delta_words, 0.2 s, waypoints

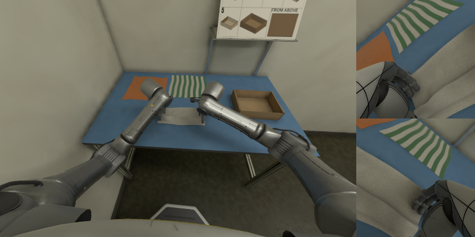R 139 586 498, -2 97 -26, 9 26 96, 55, tips 13 15 134, 25 87 135, 6 86 135, -11 83 132. L -98 586 519, -2 97 -26, -8 -26 -96, 54, tips 13 -15 134, 26 -86 135, 7 -83 135, -12 -83 132. Base. Head 5 50. Camera 1414, 0 77 64, 100 0 0

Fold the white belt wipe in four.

R up 7 near 1 tipaway 4 open 2t500499500i500501500m500501500r500505499 L up 6 near 1 tipaway 4 open 3t500501500i499499500m500496500r500496500 B500500500
